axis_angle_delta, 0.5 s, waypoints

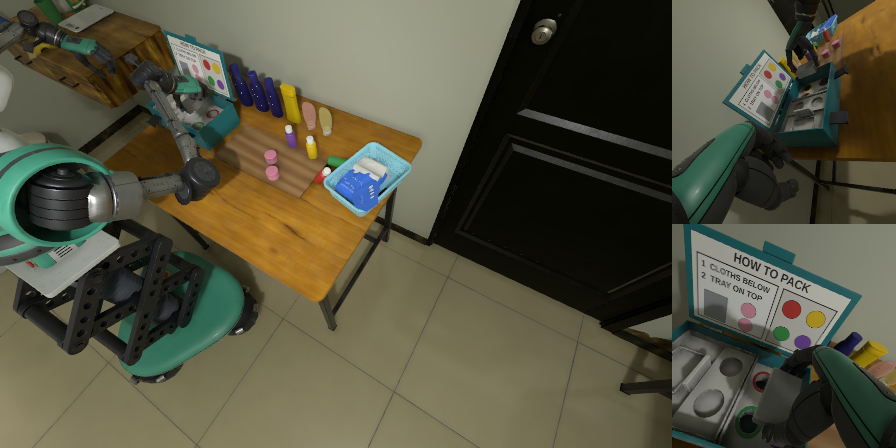R 583 46 861, 6 28 -96, 98 -20 1, 66, tips 14 4 124, 23 85 125, 6 85 125, -10 43 56, -22 42 51. L 545 409 901, 9 -15 -99, -49 86 -17, 22, tips 15 -29 125, 21 -65 125, 4 -65 126, -13 -66 122, -28 -68 109. Base. Camera 31 -874 1528, 42 30 -86, 47 -88 -7

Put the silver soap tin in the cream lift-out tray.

right position: 1.5 8.2 -0.1; rotation: 0.05 0.00 1.00 3.3; gripper: 5.2; thumb: 0.3 3.0 -0.3; index: 0.0 -1.7 -0.1; middle: 0.0 -1.4 -0.3; ring: 0.0 0.0 0.0; little: 0.0 0.0 0.0
left position: 0.0 0.0 0.0; gripper: 2.2; thumb: 0.0 0.0 0.0; index: 0.0 0.0 0.0; middle: 0.0 0.0 0.0; ring: 0.0 0.0 0.0; little: 0.0 0.0 0.0
base: 0.0 0.0 0.0
